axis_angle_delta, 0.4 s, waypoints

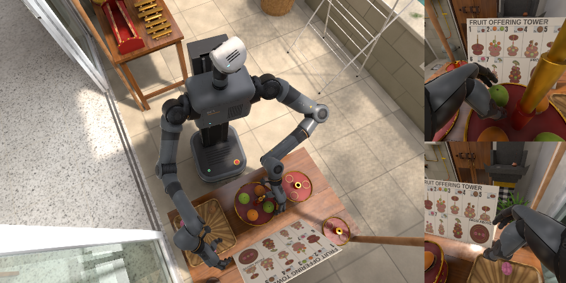R 691 -183 222, -4 57 -82, 100 7 0, 63, tips 16 6 124, 27 86 125, 6 86 124, -13 41 66. L 570 98 136, 30 -48 -82, -85 -52 0, 66, tips 16 -5 123, 27 -88 125, 6 -88 125, -13 -40 65. Base. Camera 616 -181 1335, -36 8 -93, 28 96 -3

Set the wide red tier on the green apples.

right position: -1.1 7.8 1.3; rotation: 0.48 0.28 -0.83 0.6; gripper: 4.9; thumb: 0.0 0.6 0.0; index: 0.0 -0.7 0.0; middle: 0.0 -0.7 0.0; ring: 0.0 0.0 0.0
left position: -1.7 4.7 4.0; gripper: 6.7; thumb: 0.0 0.0 0.0; index: 0.0 0.1 0.0; middle: 0.0 0.0 0.0; ring: 0.0 0.0 0.1
base: 0.0 0.0 0.0
